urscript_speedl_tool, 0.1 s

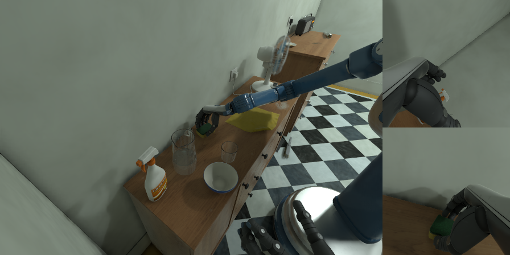R 55 713 796, -36 92 -13, -67 -16 73, 53, tips 23 27 177, 30 101 178, 6 102 178, -18 97 173, -39 99 155. L 198 462 193, -37 -17 91, 89 23 40, 136, tips 21 15 175, 30 -148 177, 6 -149 178, -18 -150 173, -40 -147 146. Camera 761, -1 66 75, 100 2 0

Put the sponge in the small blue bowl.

speedl(in_tool([0.085, -0.045, -0.155, 0.00, 0.00, 0.00]), a=5) # right
rq_move(162) # right
set_thumb([0.000, 0.000, 0.000]) # right
set_index([0.000, 0.000, 0.000]) # right
set_middle([0.000, 0.000, 0.000]) # right
set_ring([0.000, 0.000, 0.000]) # right
set_little([0.000, 0.000, 0.000]) # right
speedl(in_tool([0.002, 0.002, 0.001, 0.00, 0.00, 0.00]), a=5) # left
rq_move(0) # left
set_thumb([0.000, 0.000, 0.000]) # left
set_index([0.000, 0.000, 0.000]) # left
set_middle([0.000, 0.000, 0.000]) # left
set_ring([0.000, 0.000, 0.000]) # left
set_little([0.000, 0.000, 0.000]) # left
